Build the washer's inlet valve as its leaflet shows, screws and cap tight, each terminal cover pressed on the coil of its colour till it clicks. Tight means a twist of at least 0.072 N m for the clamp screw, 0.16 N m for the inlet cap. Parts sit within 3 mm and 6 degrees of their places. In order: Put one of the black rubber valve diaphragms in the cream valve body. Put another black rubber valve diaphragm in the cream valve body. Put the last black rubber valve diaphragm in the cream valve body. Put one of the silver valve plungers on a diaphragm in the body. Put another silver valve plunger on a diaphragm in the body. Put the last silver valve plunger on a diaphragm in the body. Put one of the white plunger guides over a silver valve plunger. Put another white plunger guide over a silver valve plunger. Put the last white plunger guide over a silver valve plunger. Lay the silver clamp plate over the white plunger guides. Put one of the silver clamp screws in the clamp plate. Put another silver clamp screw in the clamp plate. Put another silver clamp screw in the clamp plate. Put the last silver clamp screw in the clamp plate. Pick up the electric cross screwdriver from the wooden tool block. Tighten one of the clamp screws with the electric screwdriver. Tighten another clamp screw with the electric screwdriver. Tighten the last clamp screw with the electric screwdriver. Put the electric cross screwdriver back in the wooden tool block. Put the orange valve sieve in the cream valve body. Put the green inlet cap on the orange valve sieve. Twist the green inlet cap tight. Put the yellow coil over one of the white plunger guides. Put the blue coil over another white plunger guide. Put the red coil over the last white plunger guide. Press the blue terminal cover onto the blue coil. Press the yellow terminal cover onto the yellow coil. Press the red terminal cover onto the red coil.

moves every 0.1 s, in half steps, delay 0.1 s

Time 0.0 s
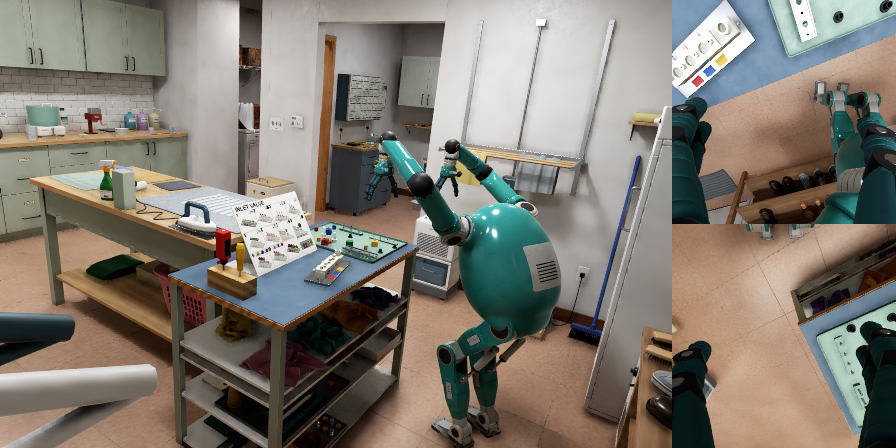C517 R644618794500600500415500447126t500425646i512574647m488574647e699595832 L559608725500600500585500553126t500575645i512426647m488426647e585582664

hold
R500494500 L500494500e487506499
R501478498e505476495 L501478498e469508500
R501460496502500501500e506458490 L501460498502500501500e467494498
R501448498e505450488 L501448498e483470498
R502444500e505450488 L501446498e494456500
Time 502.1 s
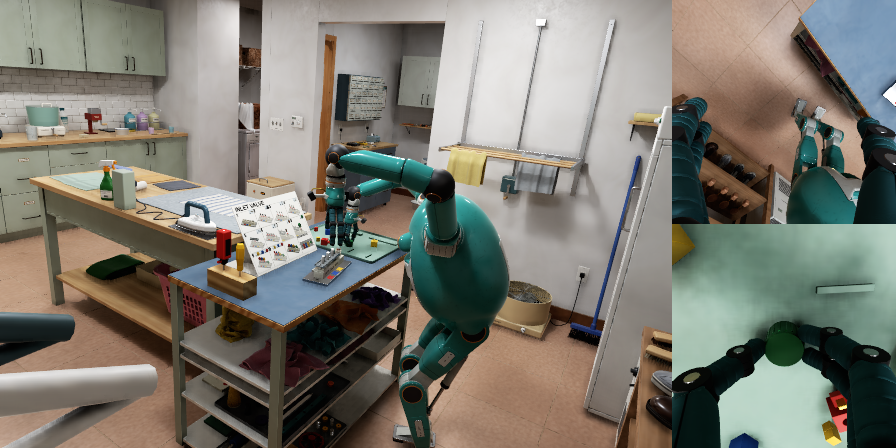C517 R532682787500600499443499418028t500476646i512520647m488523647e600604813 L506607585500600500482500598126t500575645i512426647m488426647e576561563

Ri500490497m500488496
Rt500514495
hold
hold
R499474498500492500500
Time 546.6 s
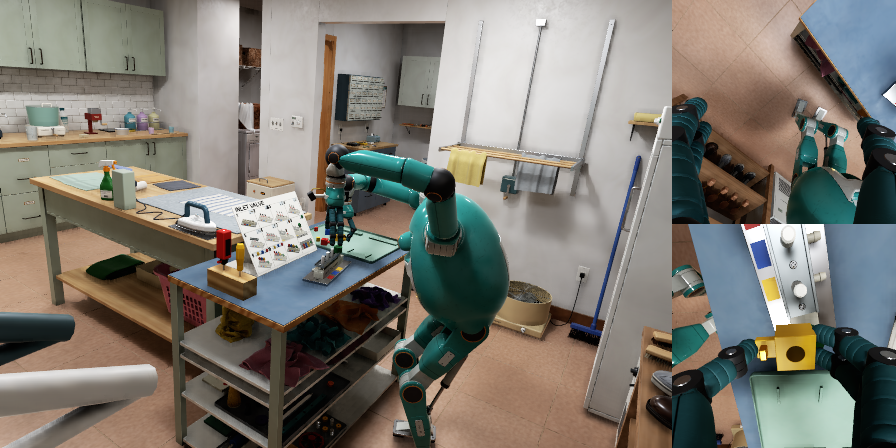C517 R519654715500600500416500555045t500469645i512531646m488531646e549607783 L506607585500600500481500598126t500575645i512426647m488426647e577560563

B505476546
B505472551
B505473550
B504478541
B503487527
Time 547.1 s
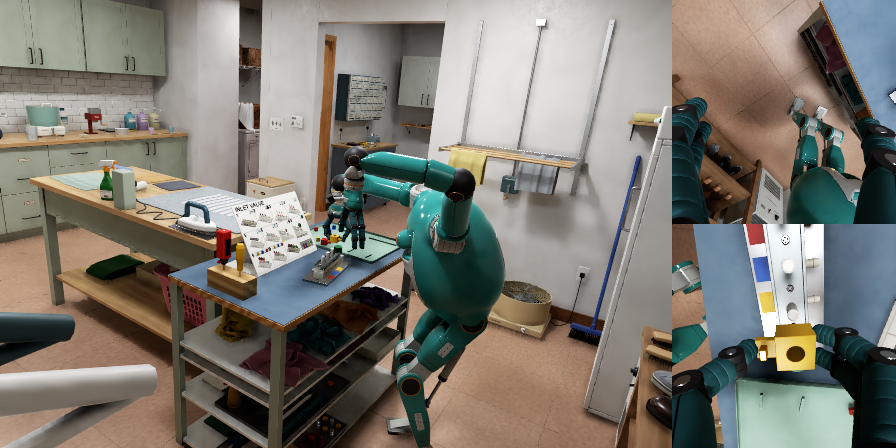C517 R513654711500600500409500541045t500469645i512531646m488531646e532607782 L521607581500600500466500594126t500575645i512426647m488426647e594560569

hold
hold
hold
hold
hold
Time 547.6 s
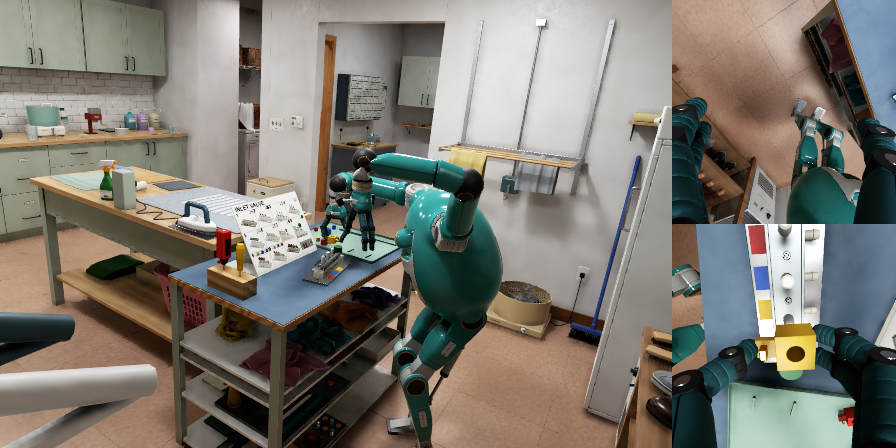C517 R511654709500600500407500537045t500469645i512531646m488531646e527607781 L525607579500600500462500592126t500575645i512426647m488426647e599560571

hold
hold
R503512495499500503500
R504524494497502505500
R505528496
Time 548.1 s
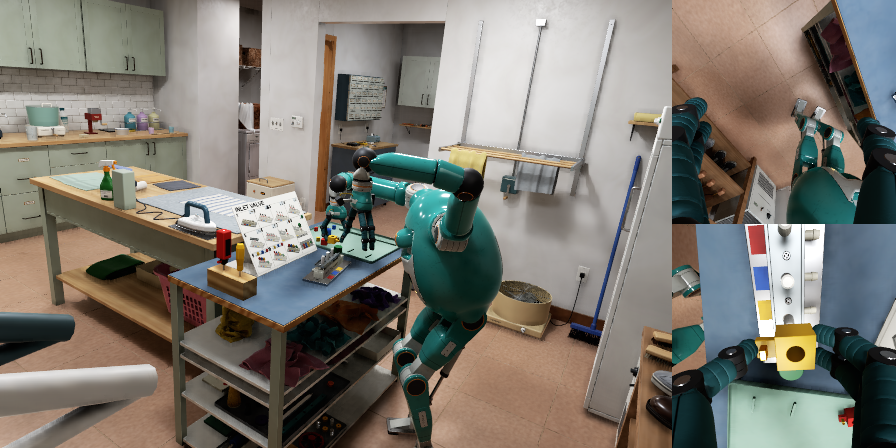C517 R511655709500600500407500537045t500469645i512531646m488531646e527608781 L525607579500600500462500592126t500575645i512426647m488426647e599560571

R501522497
R500514500
hold
R500500500
hold
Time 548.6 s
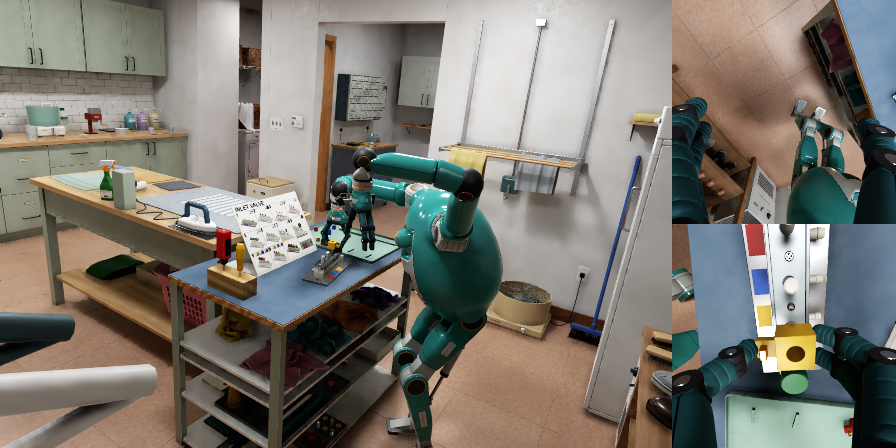C517 R512660708498600499407499538045t500469645i512531646m488531646e527610782 L525607579500600500462500592126t500575645i512426647m488426647e599560571

hold
R500504500
R501508502500498500500
R501510502
R499510503
R500512500
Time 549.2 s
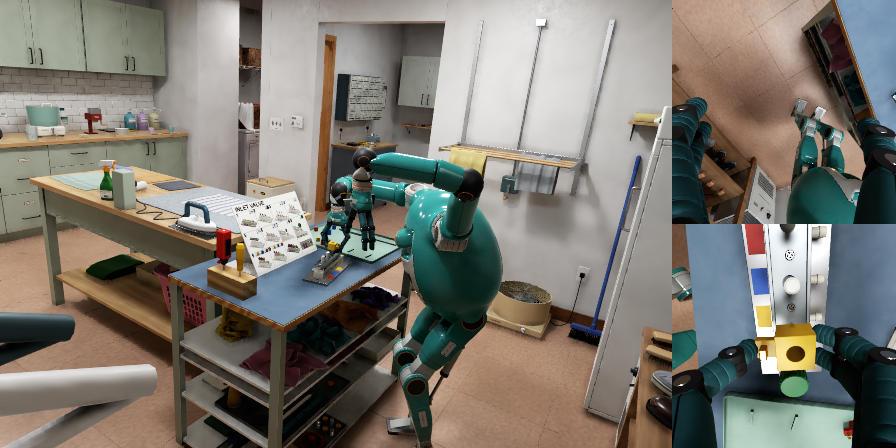C517 R512661708498600499407499537045t500469645i512531646m488531646e527611782 L525607579500600500462500592126t500575645i512426647m488426647e599560571

R500512500
R500510500
R500510500
R500510500
R500510500
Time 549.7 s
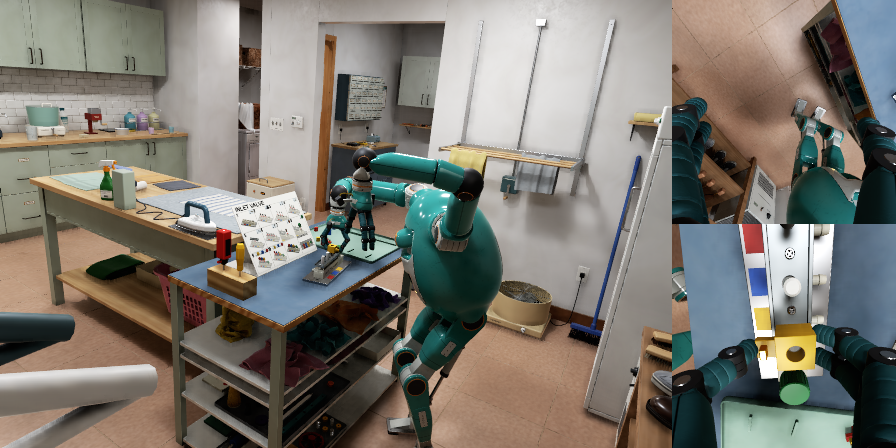C517 R512664708498600499407499537045t500469645i512531646m488531646e527613782 L525607579500600500462500592126t500575645i512426647m488426647e599560571

R500510500
R500510500
R500510500
R500512500
R500512500
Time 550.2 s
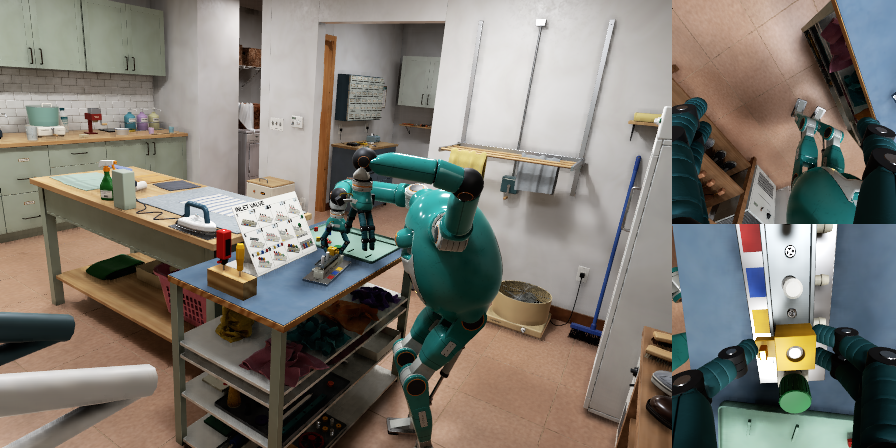C517 R512667708498600499407499537045t500469645i512531646m488531646e527614782 L525607579500600500462500592126t500575645i512426647m488426647e599560571

R500512500
R500498500
hold
hold
hold
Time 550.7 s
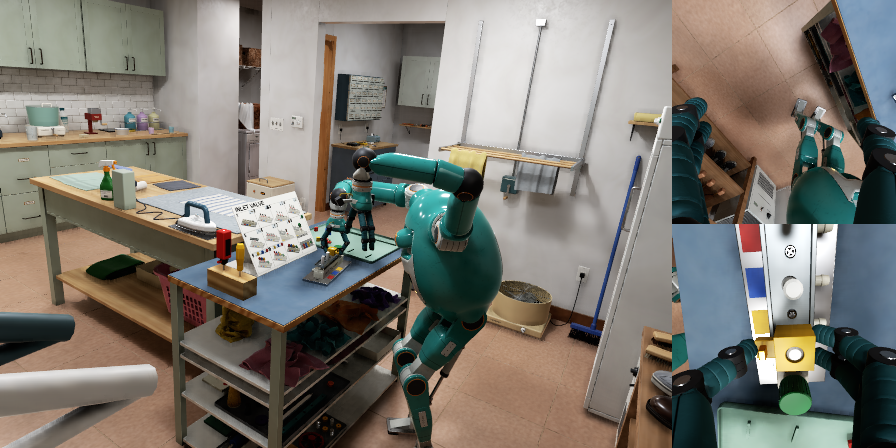C517 R512668708498600499407499537045t500469645i512531646m488531646e527615782 L525607579500600500462500592126t500575645i512426647m488426647e599560571

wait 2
R500498500
R500496500
R502496499
R504496499
hold
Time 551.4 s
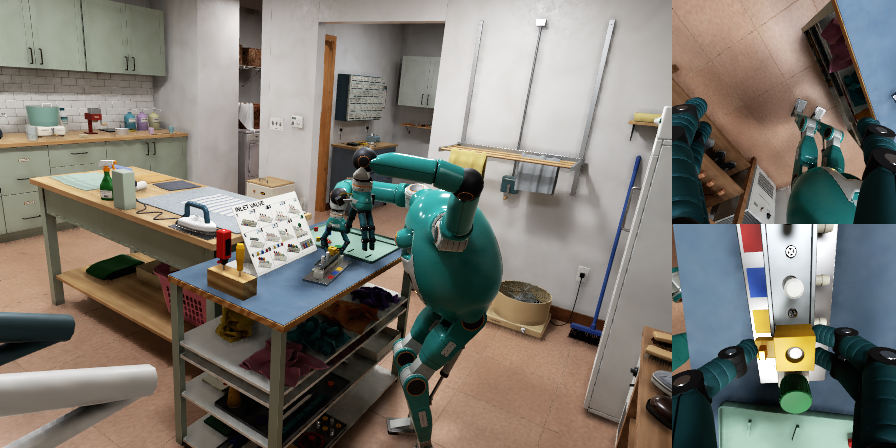C517 R512667708498600499407499537045t500469645i512531646m488531646e527615782 L525607579500600500462500592126t500575645i512426647m488426647e599560571

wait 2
R502502499
R502506499
R502510499
R502510499
R502508499
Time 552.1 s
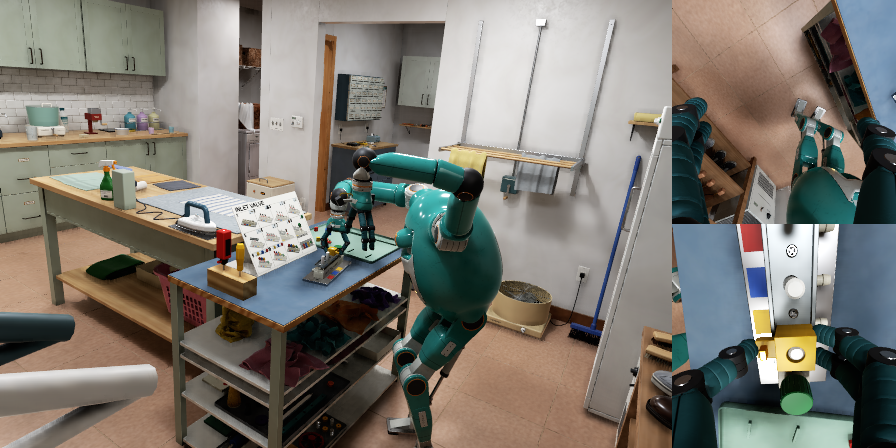C517 R512668708498600499407499537045t500469645i512531646m488531647e527615782 L525607579500600500462500592126t500575645i512426647m488426647e599560571

hold
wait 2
Rt500506499i500495499m500494499
Rt500499500i500499500m500499500
Rt500498500i500501500m500501500
Rt500497500i500502500m500502500
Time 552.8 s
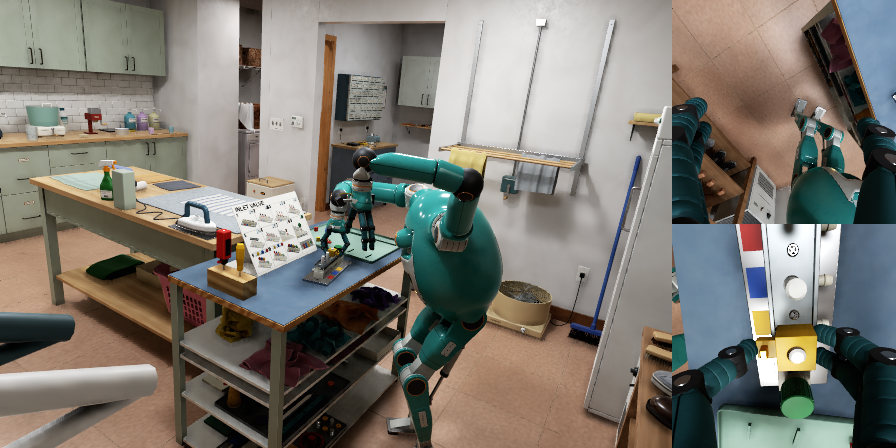C517 R512669708498600499407499537047t500468645i512533646m488533647e527616783 L525607579500600500462500592126t500575645i512426647m488426647e599560571

Rt500496500i500503500m500503500
Rt500493500i500507500m500506500
hold
Ri500503500m500503500
hold
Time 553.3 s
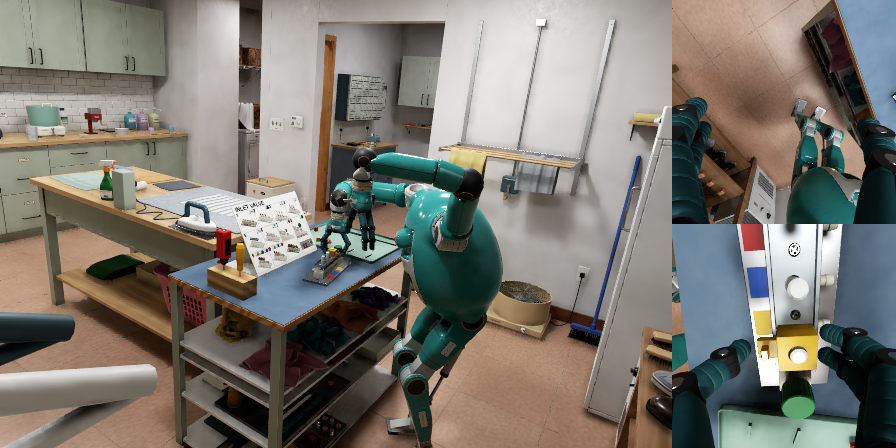C517 R512669708498600499407499537060t500461645i512539646m488539647e527616782 L525607579500600500462500592126t500575645i512426647m488426647e599560571

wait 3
R500476500t500497500i500502500m500502500
R500452506500496500500
R498448539500482500500
R496464577500468500500
R494484605499458498500
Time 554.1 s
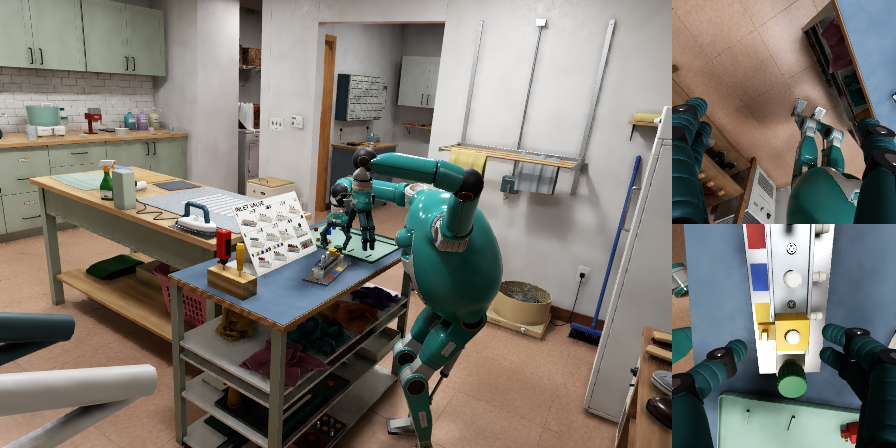C517 R512661711498600499405499531065t500458645i512541646m488540647e529612785 L525607579500600500462500592126t500575645i512426647m488426647e599560571

R495500619499450498500
R494506624500444500500
R494506624500442500500
R492506625502440499500e586474569
R492506625502436499500
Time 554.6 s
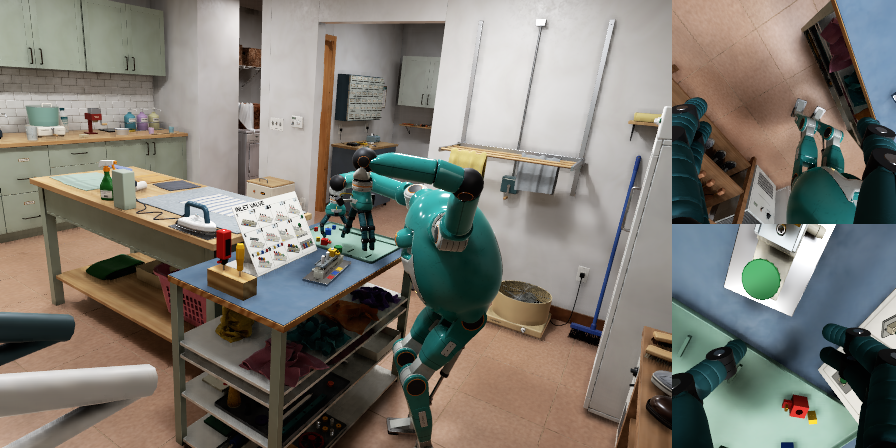C517 R510660743499600498401499485066t500458645i512541646m488540647e548608809 L525607579500600500462500592126t500575645i512426647m488426647e599560571

R494506624500434500500
R492506625500434500500
R494504624503434501500
R494506624503434501500
R493506622503436501500
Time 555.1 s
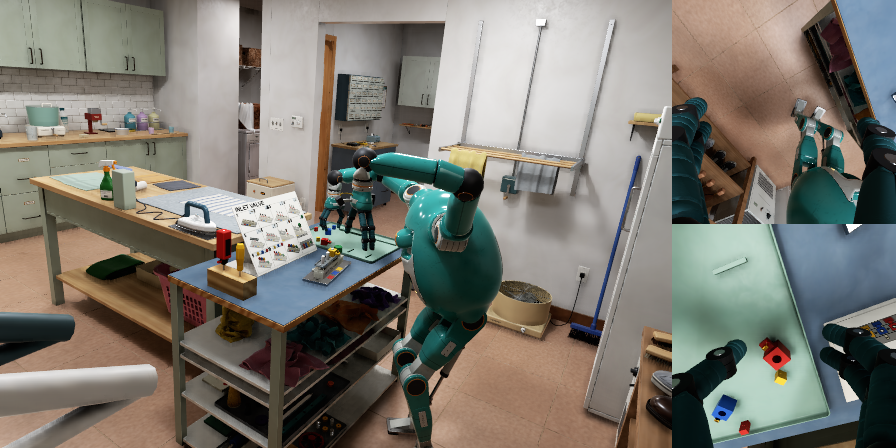C517 R508662776500600498426499432066t500458645i512541646m488540647e569601821 L525607579500600500462500592126t500575645i512426647m488426647e599560571

R492506623501436502500
R492504623501438502500
R495504621503444501500
R494506611503450501500
R495506601502456499500
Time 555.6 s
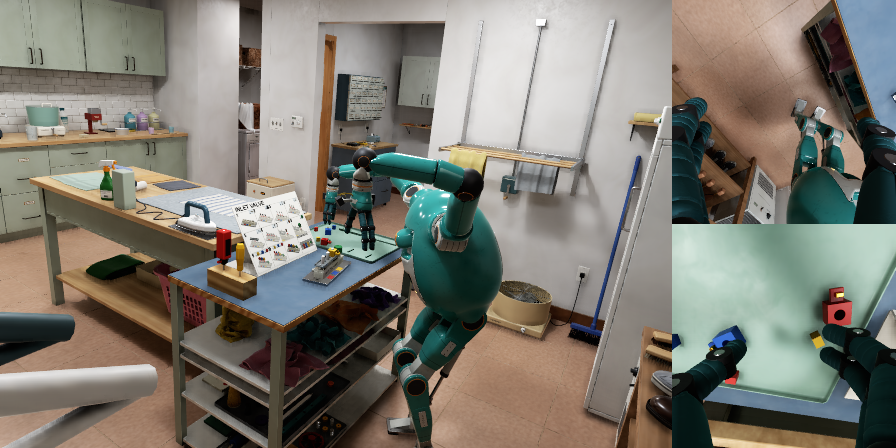C517 R506663809500600499474499403066t500458645i512541646m488540647e579596823 L525607579500600500462500592126t500575645i512426647m488426647e599560571

R496512583502464499500
R496518566503472501500
R499528542503482501500
R499532521502488499500
R498522507500494500500
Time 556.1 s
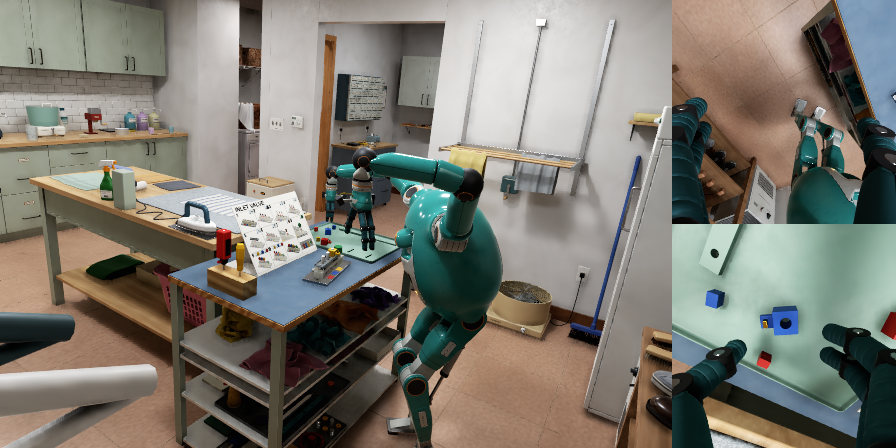C517 R504667830500600499503499400066t500458645i512541646m488540647e579599824 L525607579500600500462500592126t500575645i512426647m488426647e599560571

hold
hold
hold
R500522500503502501500
R500544500503504501500
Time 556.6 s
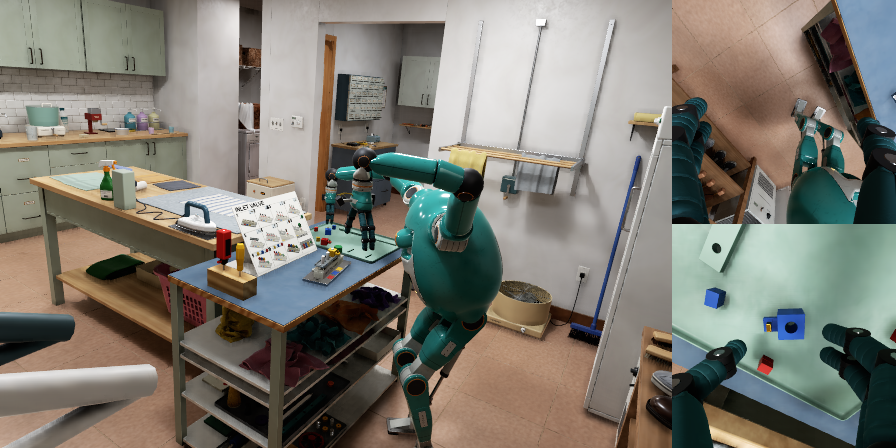C517 R504670830500600499506499400066t500458645i512541646m488540647e578600824 L525607579500600500462500592126t500575645i512426647m488426647e599560571

R502554499500504500500
R502550499e489510499
R500542500500502500500
R498530501
R500518500
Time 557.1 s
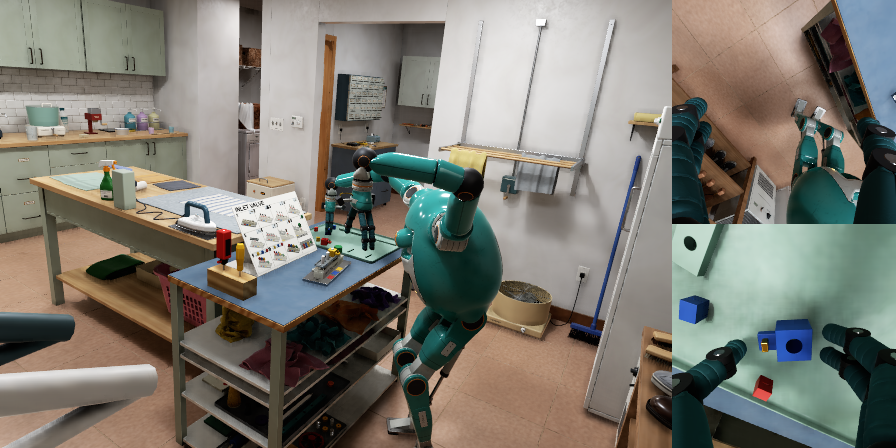C517 R504681830500600500504500400066t500458645i512541646m488540647e576603824 L525607579500600500461500592126t500575645i512426647m488426647e599560572

R500504500
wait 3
Rt500504500i500496500m500496500
Rt500505500i500495500m500495500
Rt500505500i500495500m500495500
Rt500505500i500495500m500495500
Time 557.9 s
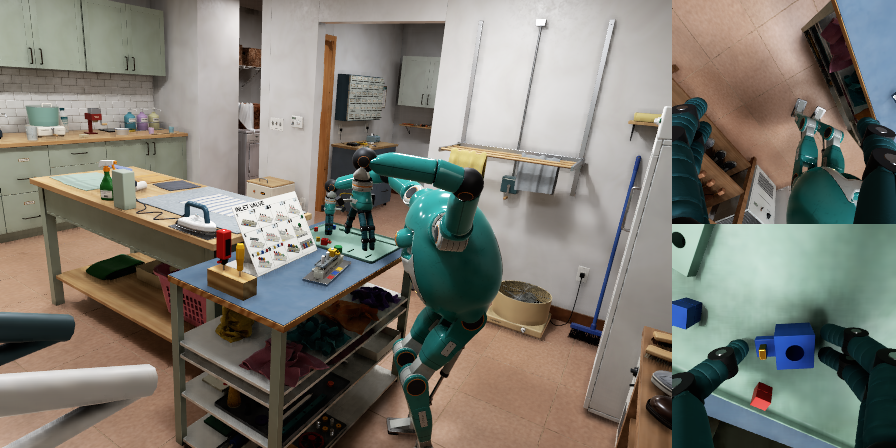C517 R504685830500600500503500400060t500461645i512538646m488538647e576604824 L525607579500600500462500592126t500575645i512426647m488426647e599560572

Rt500505500i500495500m500495500
Rt500505500i500495500m500495500
Rt500505500i500495500m500494500
Rt500505500i500495500m500494500
Rt500501500i500499500m500499499
Rt500506499i500496500m500495499
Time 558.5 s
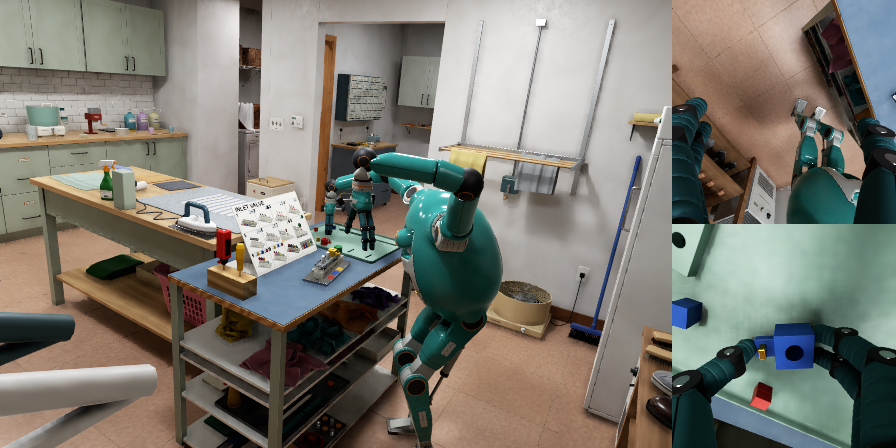C517 R504685830500600500503500400047t500467646i512531647m488531647e576604824 L525607579500600500462500592126t500575645i512426647m488426647e599560571

Rt500511498i500493499m500492498
Rt500514497i500490498m500489498
hold
Rt500514496i500489497m500488497
hold
Ri500489498
hold
R500496500
R501474496500504500500
R501450485500508500500
R500448448500520500500
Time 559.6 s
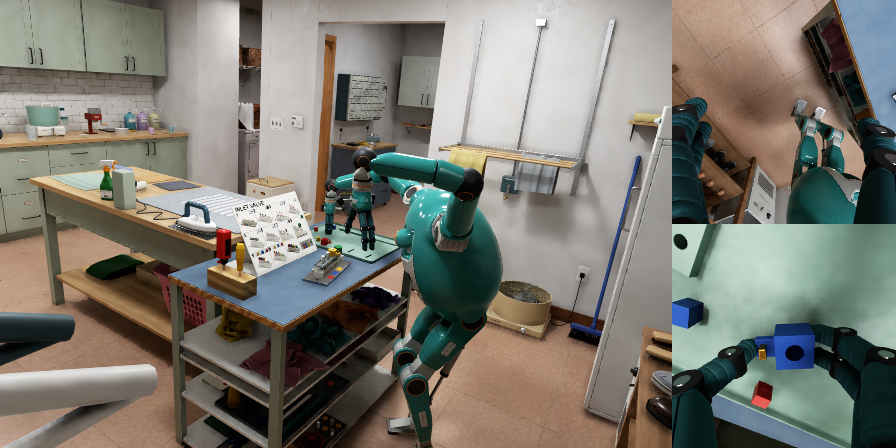C517 R504683830500600500502500400045t500468645i512531647m488530647e576603824 L525607579500600500462500592126t500575645i512426647m488426647e599560571

R499458408500534500500
R500468382500544500500
R501474374499550498500
R502478369499554498500
R502478369498556501500
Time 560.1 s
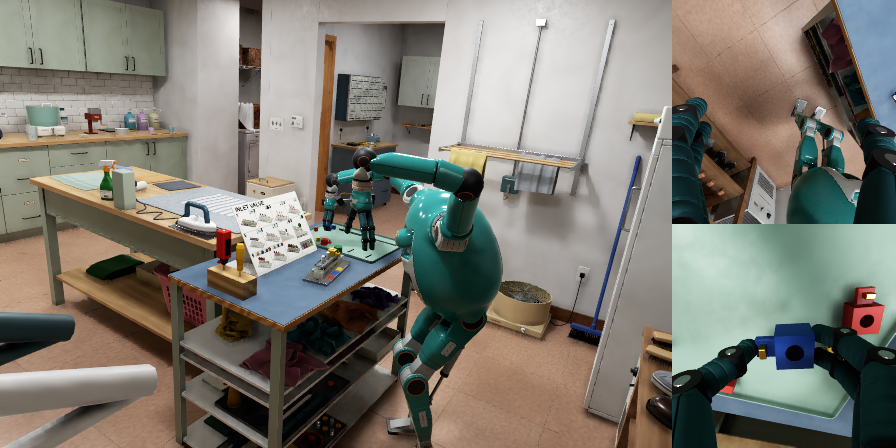C517 R505672806500600501471501404045t500469645i512530647m488530647e577599823 L525607579500600500462500592126t500575645i512426647m488426647e599560572

R502478369498558501500e457514485
R500478370497562499500e441518479
R499478368499562498500
R502480369499562498500
R500474370498564501500
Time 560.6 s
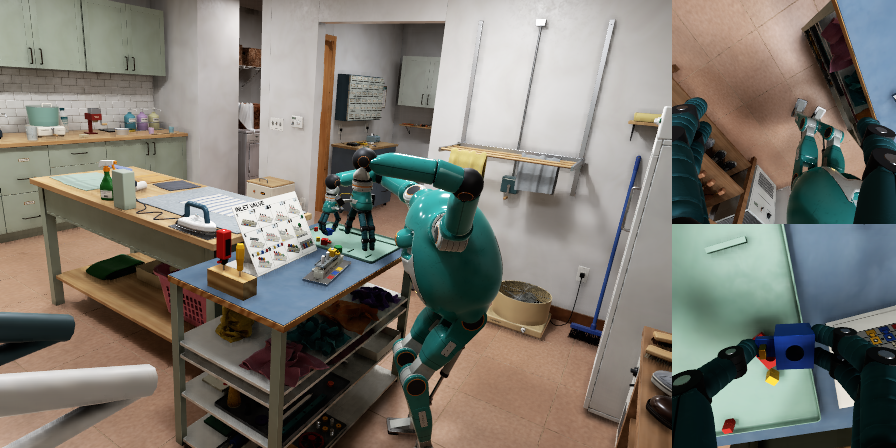C517 R505666775500600501429500429045t500469645i512530647m488530647e563604818 L525607579500600500462500592126t500575645i512426647m488426647e599560572

R502476369500564500500
R502478369500562500500e415510433
R502478369498560501500
R502476371498558501500
R501478374499556498500
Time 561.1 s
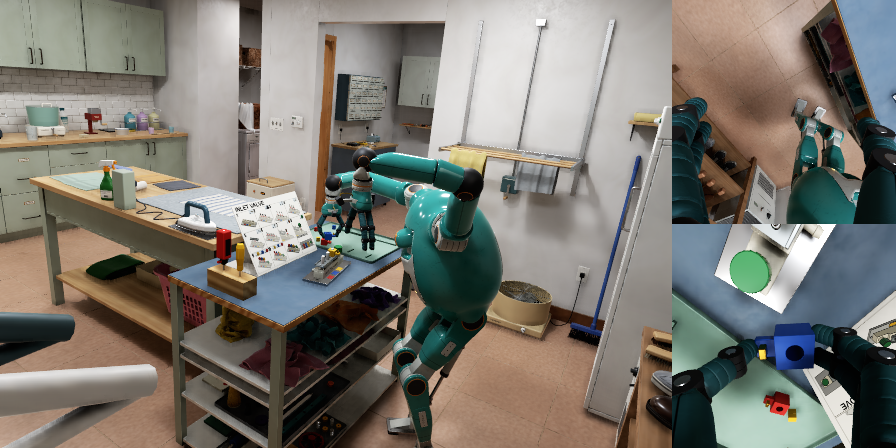C517 R506659736499600500401500484045t500469645i512530647m488530647e541609802 L525607579500600500462500592126t500575645i512426647m488426647e599560572

R500478382500550500500
R500482391498542501500
R501488405498534501500
R502496422500528500500
R502510447500520500500
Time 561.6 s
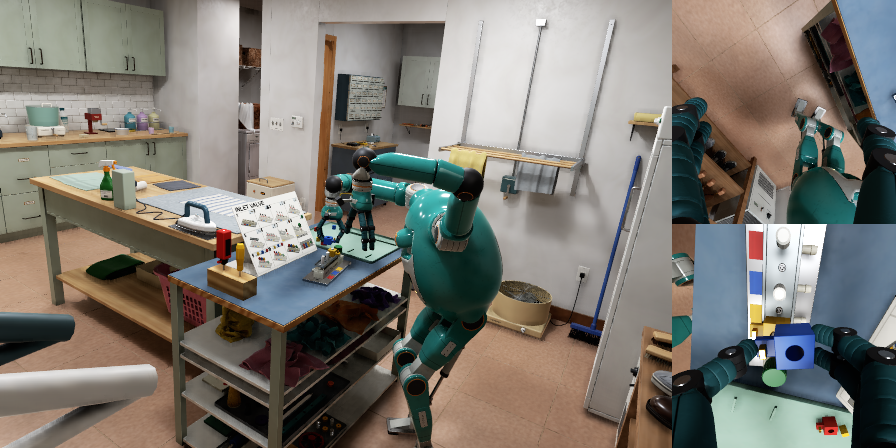C517 R507654705500600500404500526045t500469645i512530647m488530647e525609777 L525607579500600500462500592126t500575645i512426647m488426647e599560572

R501524470498512501500
R500518487499506503500
hold
R500500500
hold
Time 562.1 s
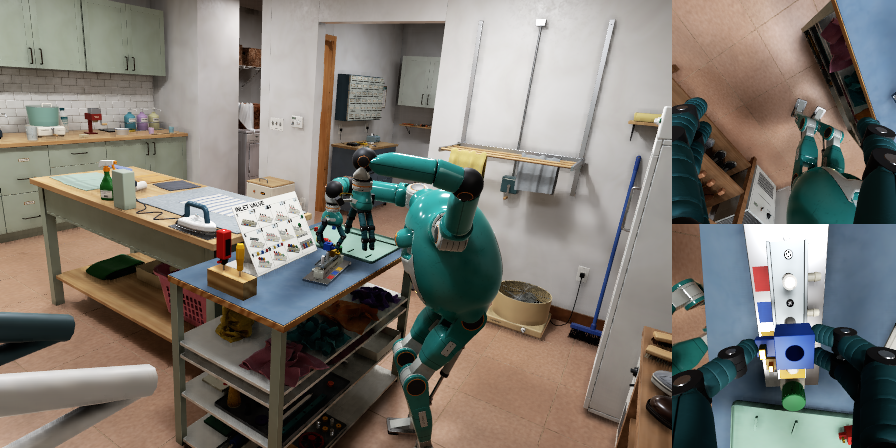C517 R507657697500600500407500537045t500469645i512530647m488530647e522610770 L525607579500600500462500592126t500575645i512426647m488426647e599560572

hold
hold
R501500502
hold
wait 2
R501506497
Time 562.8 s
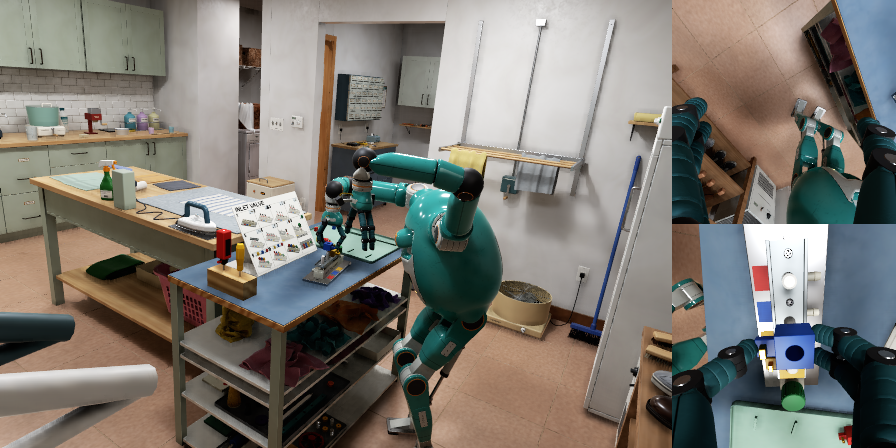C517 R507658697500600500407500537045t500469645i512530647m488530647e522611770 L525607579500600500462500592126t500575645i512426647m488426647e599560571

R501510496499498503500
R501508496
hold
R500500500
hold
R500500500
R500504500
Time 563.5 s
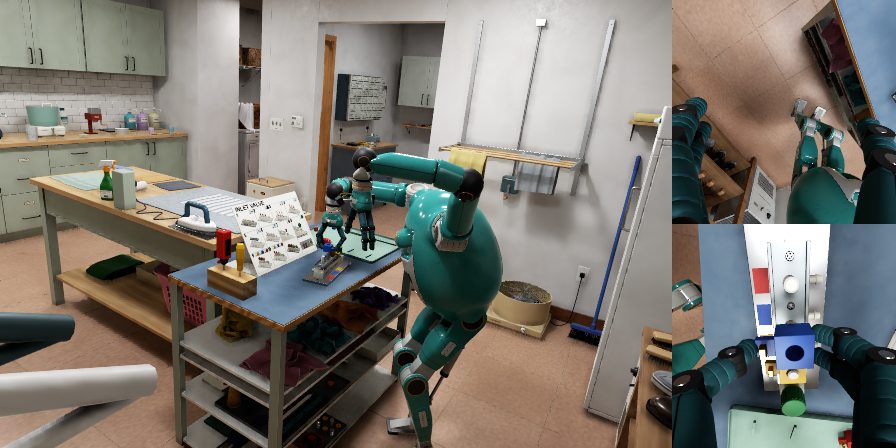C517 R507659697498600499407499536045t500469645i512530647m488530647e522611770 L525607579500600500462500592126t500575645i512426647m488426647e599560571

R500510500500502500500e501498502
R500512500
R500508500500502500500
R500510500
R500510500
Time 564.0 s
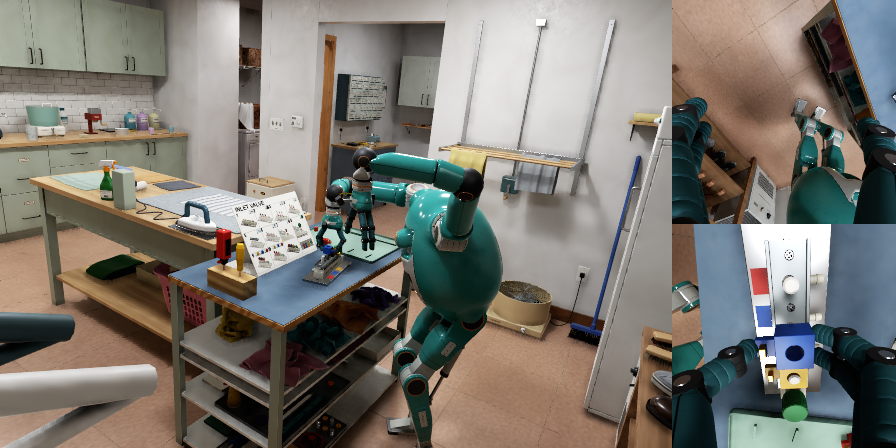C517 R507661697499600499407499537045t500469645i512530647m488530647e522612770 L525607579500600500462500592126t500575645i512426647m488426647e599560571

R500510500
R500510500
R500512500
R500512500
R502510499
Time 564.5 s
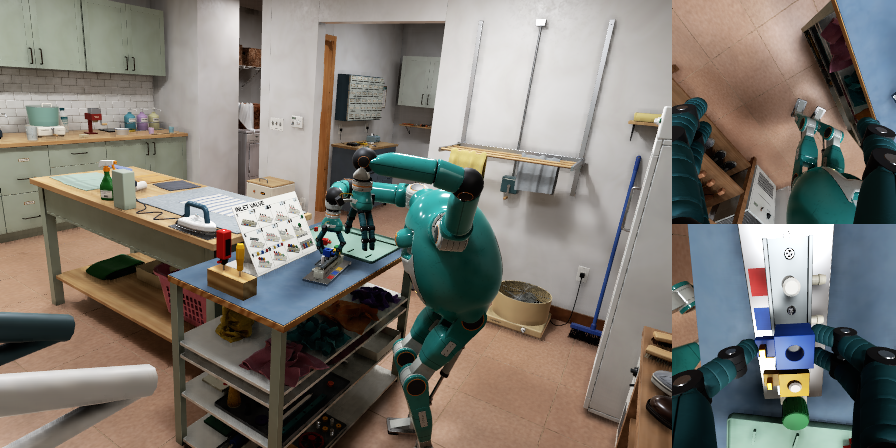C517 R507664697499600499407499537045t500469645i512530647m488530647e523613770 L525607579500600500462500592126t500575645i512426647m488426647e599560571

R502510499
R500510500
R500510500
R500510500
R500510500
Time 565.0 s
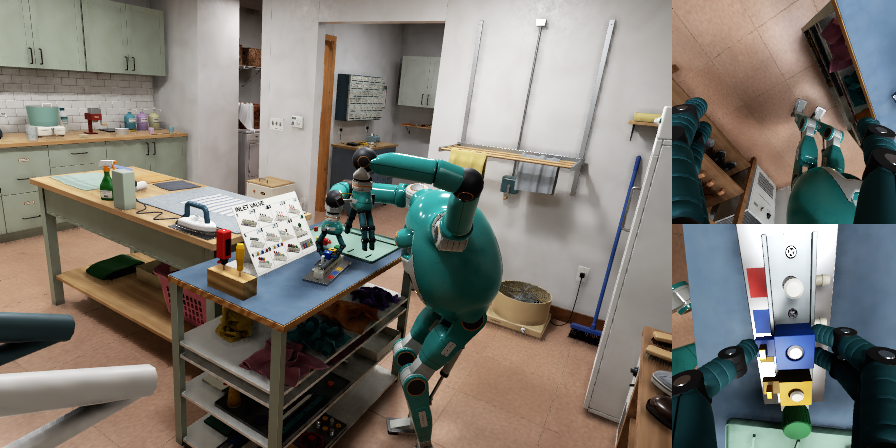C517 R507667697499600499407499537045t500469645i512531647m488530647e523615770 L525607579500600500462500592126t500575645i512426647m488426647e599560571

hold
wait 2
Rt500507499i500494499m500494499
Rt500500499i500499500m500499500
Rt500499500i500502500m500501500
Rt500498500i500503500m500503500
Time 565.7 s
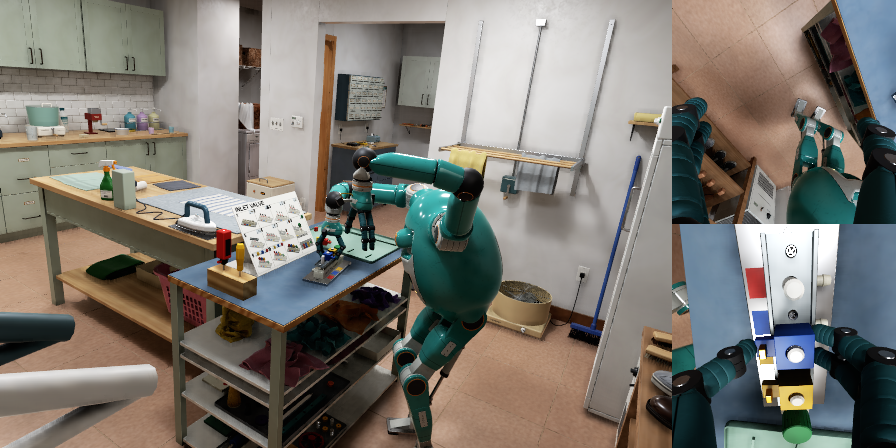C517 R507668697499600499407499537047t500467645i512531647m488531647e523616770 L525607579500600500462500592126t500575645i512426647m488426647e599560571

Rt500497500i500504500m500504500
Rt500493500i500506500m500507500
Rt500494500
hold
Ri500502500
hold
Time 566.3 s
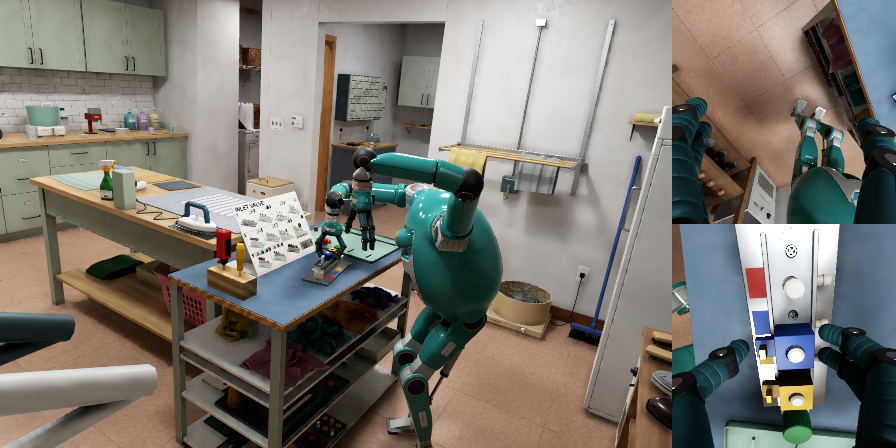C517 R507668697499600499407499537062t500460645i512539647m488539647e523616770 L525607579500600500462500592126t500575645i512426647m488426647e599560571

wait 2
R501474502i500501500
R499448511
R496450547500498500500
R497470589499496498500
R497490619499494498500
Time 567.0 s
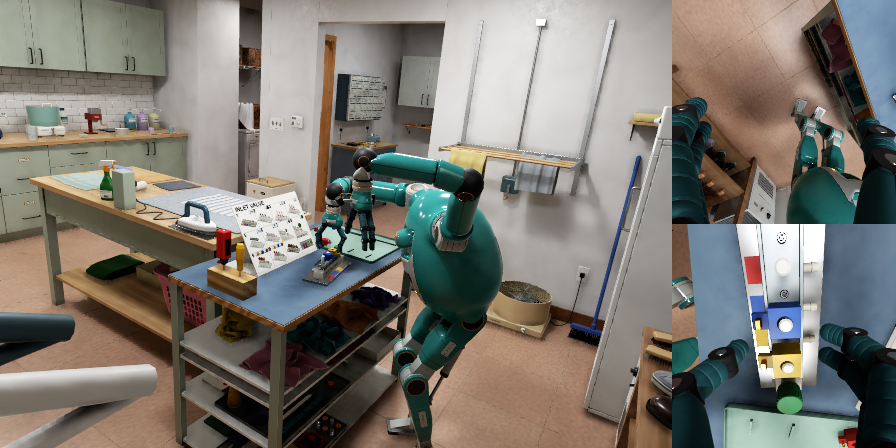C517 R507660703498600499407499536062t500460645i512539647m488539647e524612774 L525607579500600500462500592126t500575645i512426647m488426647e599560571

R494502630499494498500
R495510632499494498500e572488605
R495510632502492499500
R495510632502492499500
R495510632502494499500
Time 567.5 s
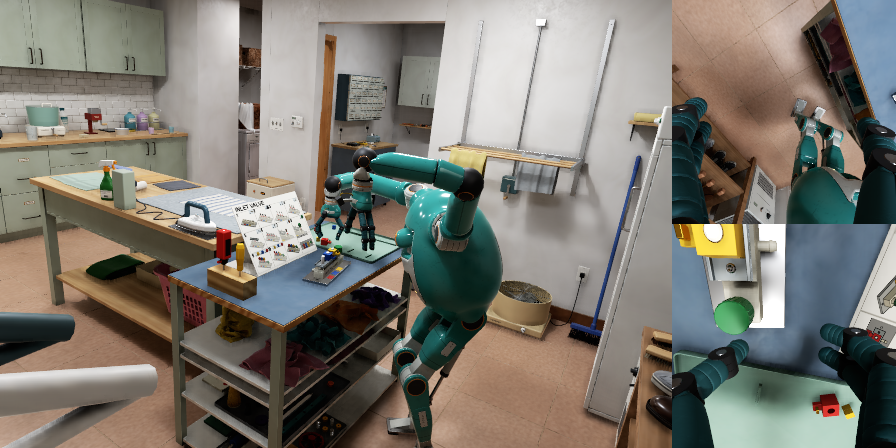C517 R505661738499600499405500530062t500460645i512539647m488539647e541609802 L525607579500600500462500592126t500575645i512426647m488426647e599560571

R495508632500494500500
R495508632500492500500
R496508623502492499500
R496508611502494499500
R496512596
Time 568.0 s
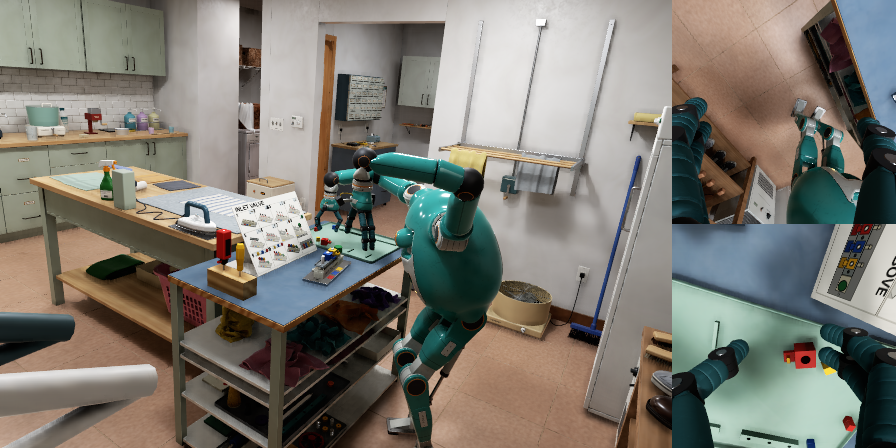C517 R504663773500600499403500524062t500460645i512539647m488539647e562604818 L525607579500600500462500592126t500575645i512426647m488426647e599560571

R496518579500498500500
R497530549500498500500
R499536523
R501524508502498499500
hold
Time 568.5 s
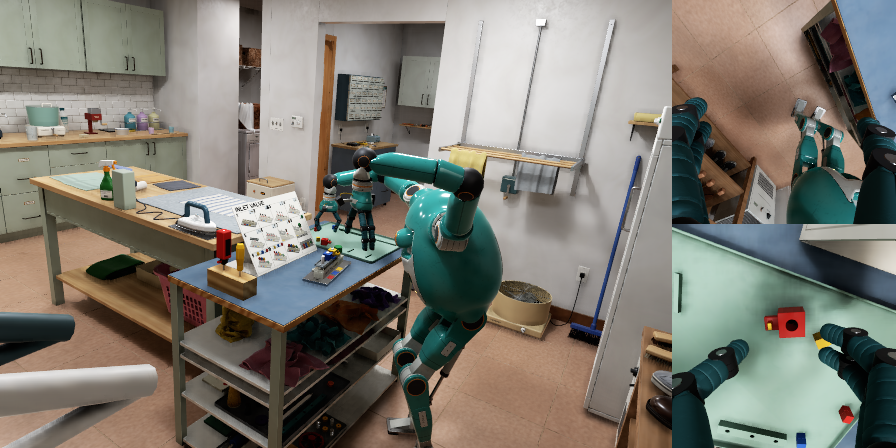C517 R503670787500600499402501522062t500460645i512539647m488539647e569603821 L525607579500600500462500592126t500575645i512426647m488426647e599560571

R500500500
hold
hold
hold
R499500498
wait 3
R501522497t500498500i500502500m500502500
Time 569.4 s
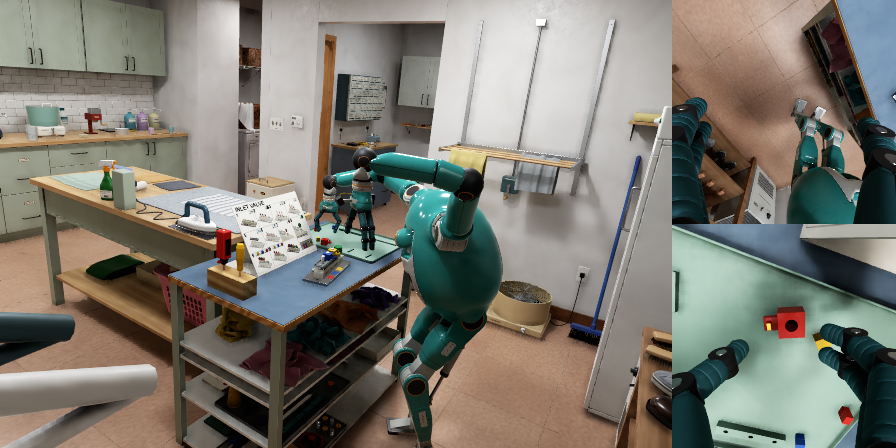C517 R503670787500600500402500522062t500460645i512539647m488539647e569603821 L525607579500600500462500592126t500575645i512426647m488426647e599560572

R501546496501498502500e496504501
R501556497e493508498
R500548500e496516499
R500542500e494520500
R500532500e496514499
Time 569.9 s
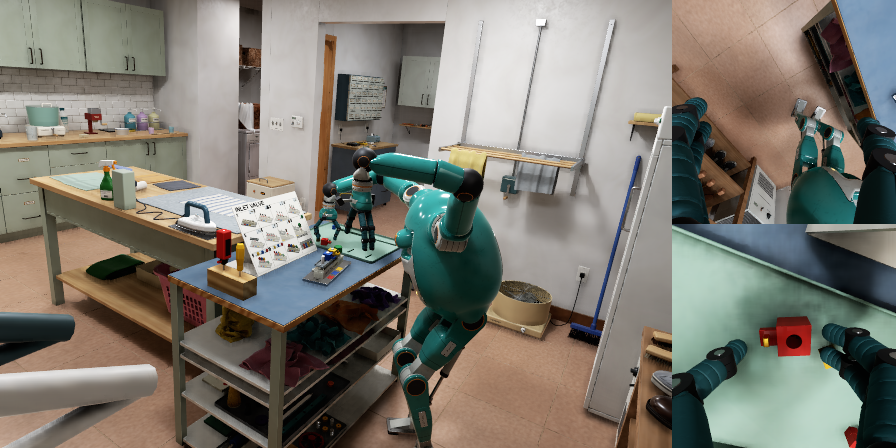C517 R503680787500600500402500521065t500458645i512541647m488541647e568606821 L525607579500600500461500592126t500575645i512426647m488426647e599560571

R500520500e496510499
Re500500500
R502504499
hold
Rt500504500i500496500m500496500
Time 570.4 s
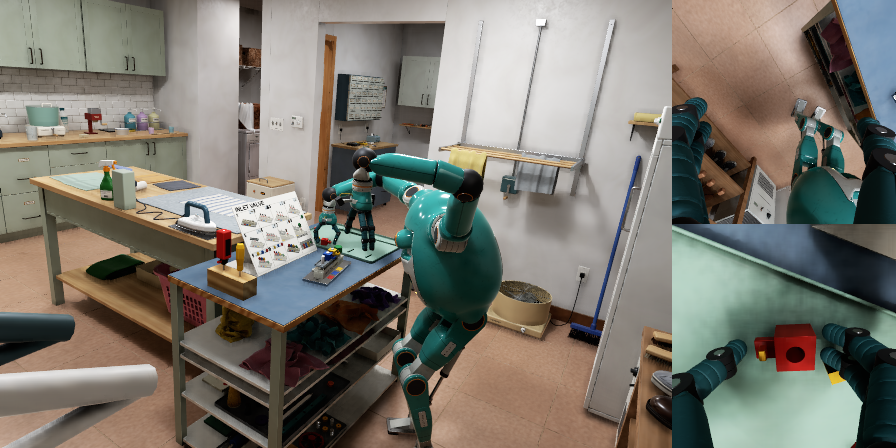C517 R503685787499600500402500521065t500458645i512541647m488541647e567608821 L525607579500600500462500592126t500575645i512426647m488426647e599560571

Rt500505500i500495500m500495500
Rt500505500i500495500m500495500
Rt500505500i500495500m500495500
Rt500505500i500495500m500495500
Rt500505500i500495500m500495500
